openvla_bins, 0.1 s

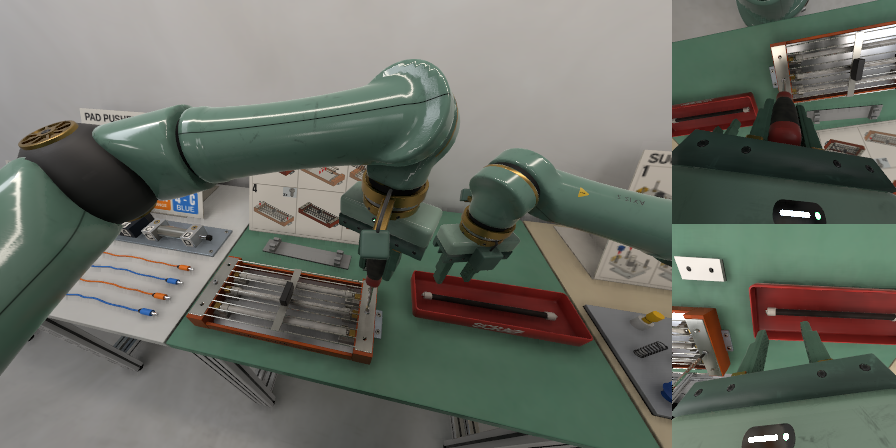R 229 100 439, -1 73 68, 100 -5 7, 46. L 62 63 341, -1 74 68, -83 -38 40, 29. Base. Head -8 43. Camera 473, 0 -73 -68

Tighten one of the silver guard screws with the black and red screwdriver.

128 128 128 128 128 128 106 128 128 128 129 94 98 0 128 128 128 128 128
